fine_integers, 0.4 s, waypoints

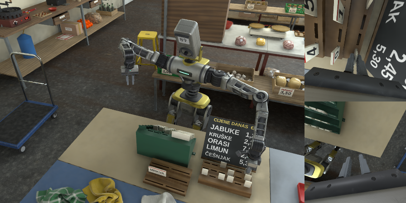R 371 -269 374, 1 0 -100, 69 -73 1, 24. L 353 595 57, 0 0 -100, -97 -25 0, 9. Base. Camera 1429 650 1235, -66 -46 -59, -57 82 0
37110,-26917,37378,29138,11595,84,2391,35254,59456,5657,-24792,19287,-32,944,0,0,0

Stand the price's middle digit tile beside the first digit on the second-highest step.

37111,-26919,37398,29132,11591,60,2391,35260,59473,6002,-24829,19289,-64,0,-3,0,11
